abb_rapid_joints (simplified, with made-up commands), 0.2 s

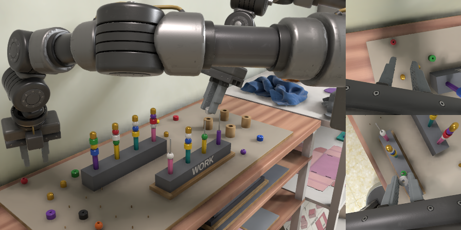R joints 102 -12 -93 95 -63 -3 -55, 420 194 178, 12 41 -91, 96 -28 0, 19. L joints 99 52 -118 57 -54 21 80, 649 552 99, 33 -14 -93, -39 -92 0, 30. Torso joints 698. Base. Camera -70 906 521, 60 -70 -39, -76 -65 0
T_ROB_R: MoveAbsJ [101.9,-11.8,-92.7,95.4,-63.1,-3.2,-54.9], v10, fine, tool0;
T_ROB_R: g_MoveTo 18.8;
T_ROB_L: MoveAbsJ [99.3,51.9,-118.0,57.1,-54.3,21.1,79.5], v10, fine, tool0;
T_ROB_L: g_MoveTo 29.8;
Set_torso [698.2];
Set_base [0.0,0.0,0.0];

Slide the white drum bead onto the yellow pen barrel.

T_ROB_R: MoveAbsJ [101.7,-12.1,-92.5,95.5,-62.9,-3.2,-54.9], v30, fine, tool0;
T_ROB_R: g_MoveTo 13.0;
T_ROB_L: MoveAbsJ [92.8,45.8,-115.8,44.2,-49.7,22.6,83.8], v300, fine, tool0;
